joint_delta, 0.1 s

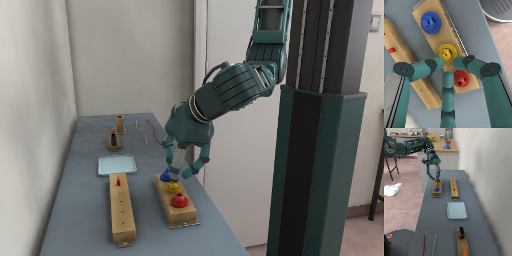R joints -39 12 82 -58 -110 -82, 409 95 74, 10 -30 -95, -28 91 -31, 16, tips 0 -16 153, 14 8 153, -14 8 153. Torso joints 832. Camera 668 640 347, -45 -85 -28, -88 47 1

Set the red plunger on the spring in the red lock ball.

R562501543520530437501t500499500i500500500m500500500
